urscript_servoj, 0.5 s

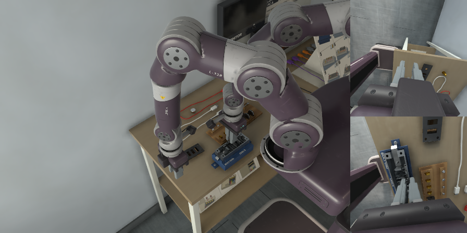R joints -49 45 39 76 0 21 139, 322 116 70, -1 -1 -100, 100 0 -1, 10. L joints 38 34 26 113 0 6 51, 308 382 129, 1 0 -100, 100 -2 1, 22. Torso joints 816. Base. Camera -156 618 940, 60 -34 -73, -59 -80 -11
servoj([-0.8591, 0.7867, 0.6725, 1.3198, 0.0001, 0.3705, 2.4269]) # right
rq_move(228) # right
servoj([0.6592, 0.5971, 0.4574, 1.9712, -0.0056, 0.1060, 0.8957]) # left
rq_move(195) # left
set_torso([0.816])
set_base([0.000, 0.000, 0.0000])

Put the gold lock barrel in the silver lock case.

servoj([-0.8376, 0.6519, 0.6812, 1.4213, -0.0039, 0.3959, 2.4086]) # right
rq_move(222) # right
servoj([0.5666, 0.6452, 0.4420, 1.8968, 0.0064, 0.1510, 0.4993]) # left
rq_move(136) # left
